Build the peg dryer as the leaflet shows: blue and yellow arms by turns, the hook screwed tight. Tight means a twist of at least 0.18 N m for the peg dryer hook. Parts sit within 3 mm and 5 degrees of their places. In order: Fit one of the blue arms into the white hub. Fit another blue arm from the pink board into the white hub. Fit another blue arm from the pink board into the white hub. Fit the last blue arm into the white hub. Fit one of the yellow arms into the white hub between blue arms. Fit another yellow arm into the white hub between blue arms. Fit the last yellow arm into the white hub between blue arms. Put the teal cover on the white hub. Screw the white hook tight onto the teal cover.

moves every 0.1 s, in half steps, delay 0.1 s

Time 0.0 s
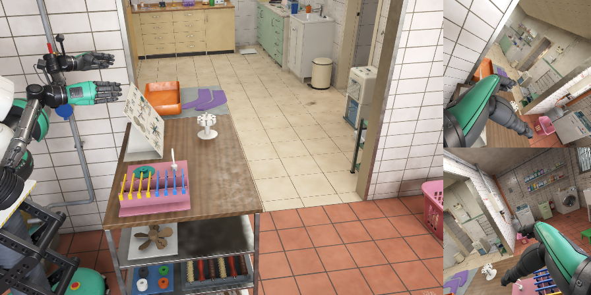C529 R396600545534537587593475474096t515488623i521606624m504606625r487607622l472604602e359622432 L379598621597523510510501401096t515512623i521394624m504394625r487393622l472396602e305640649

hold
B500499501
B501496504
B502491508
B503486513
L501498494 B504482518
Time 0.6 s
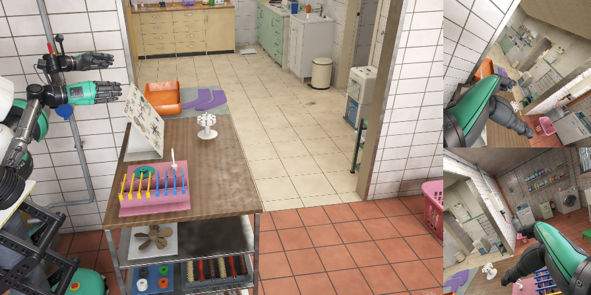C529 R396600545533537587594475476096t515488623i521606624m504606625r487607622l472604602e361622430 L378598621597523511512501401096t515512623i521394624m504394625r487393622l472396602e302640646

B505477522
B506473526
B507468531
B508465535
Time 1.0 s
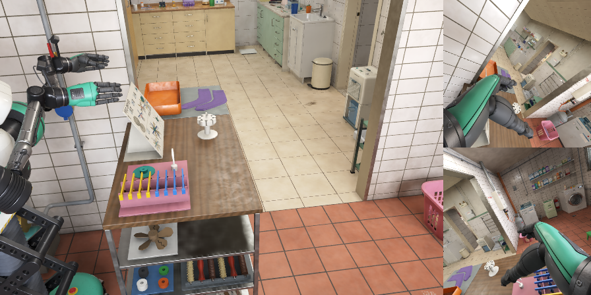C529 R396600543527537589595475482096t515488623i521606624m504606625r487607622l472604602e370622425 L373598616596523518518501402096t515512623i521394624m504394625r487393622l472396602e296640636

B509460539
B510456542
B511452547
B512449550
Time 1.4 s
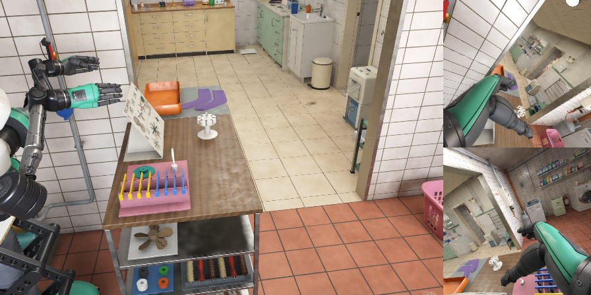C529 R397600538517537591596475493096t515488623i521606624m504606625r487607622l472604602e385622419 L365598609593523528529501404096t515512623i521394624m504394625r487393622l472396602e286640619

B514445553
B515442556
B515439560
B516436563
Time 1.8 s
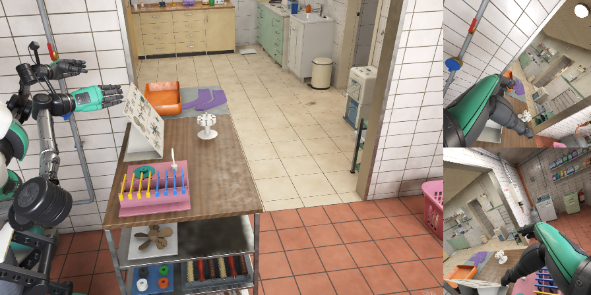C529 R399600533503537593596475507096t515488623i521606624m504606625r487607622l472604602e405622413 L357598598588523542543501410096t515512623i521394624m504394625r487393622l472396602e277640595

B517433565
B518431567
B518429569
B519428571
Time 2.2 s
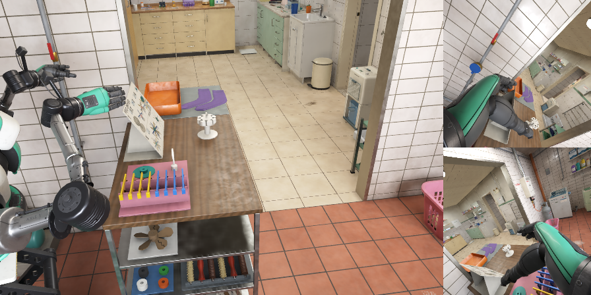C529 R402600526485537592593475525096t515488623i521606624m504606625r487607622l472604602e431622409 L349598582578523558559501419096t515512623i521394624m504394625r487393622l472396602e270641565

B520426573
B520424574
B520423575
B521423576
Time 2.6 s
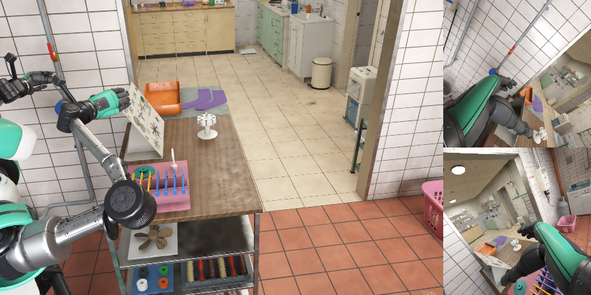C529 R406600520467537587586475544096t515488623i521606624m504606625r487607622l472604602e460622412 L343598564565523573574501433096t515512623i521394624m504394625r487393622l472396602e270641531

B521422577
B521421577
B521421577
B521422577
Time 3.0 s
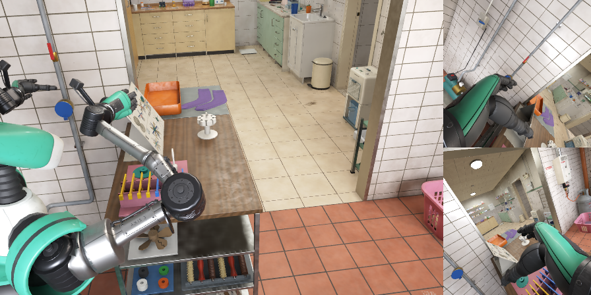C529 R413600515449537578575475561096t515488623i521606624m504606625r487607622l472604602e488622421 L342598544548523585587501451096t515512623i521394624m504394625r487393622l472396602e278641496

B521423576
B521423575
R500500503 B520424574
B519426573
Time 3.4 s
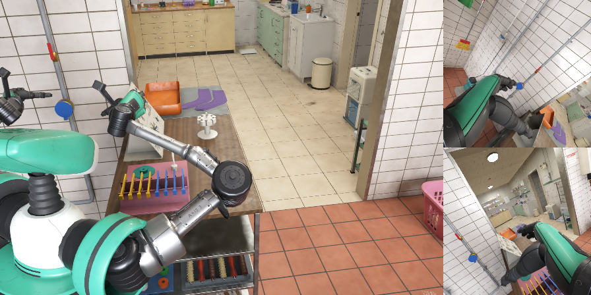C529 R420600511434537565560475576096t515488623i521606624m504606625r487607622l472604602e514622435 L344598525529523593596501470096t515512623i521394624m504394625r487393622l472396602e292641464

B519427571
B519429570
B518431568
B517434565
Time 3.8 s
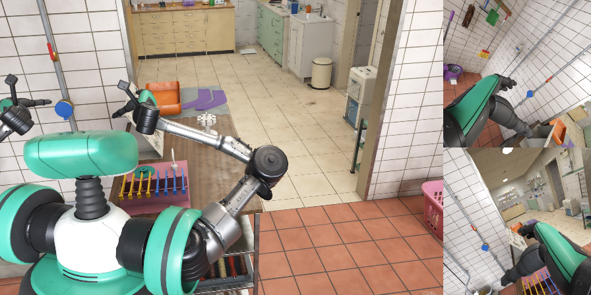C529 R428600509422537550544475586096t515488623i521606624m504606625r487607622l472604602e534622453 L351598507509523597600501490096t515512623i521394624m504394625r487393622l472396602e311640437

B516436562
B515439560
B514441557
B514445554
